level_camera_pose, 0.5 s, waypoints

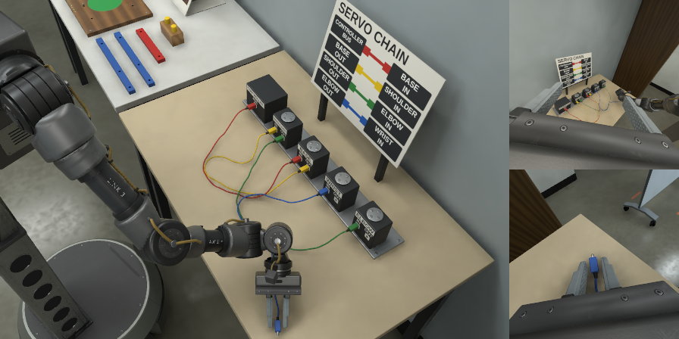R 58 1181 454, -1 64 -77, -100 0 1, 26. L -399 546 1113, 91 29 -29, -32 5 -95, 110. Camera 1199, 0 78 62, 100 0 0
R514795364499564423400500501026 L400636528591529471468505405110

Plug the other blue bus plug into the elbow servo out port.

R515795364499564423400500501000
